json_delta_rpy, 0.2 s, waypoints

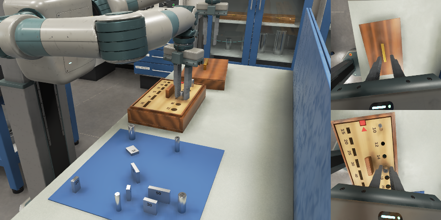R 527 3 72, 0 0 -100, 96 -28 0, 25. L 531 403 164, 0 0 -100, 99 11 0, 32. Base. Camera 788 -891 484, -30 84 -45, 94 34 0

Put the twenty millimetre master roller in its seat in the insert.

{"right": {"position": {"x": -0.4, "y": 0.1, "z": 2.5}, "rotation": {"roll": 0.0, "pitch": -0.1, "yaw": 0.0}, "grip": 0.23}, "left": {"position": {"x": -0.2, "y": 0.1, "z": 0.1}}}
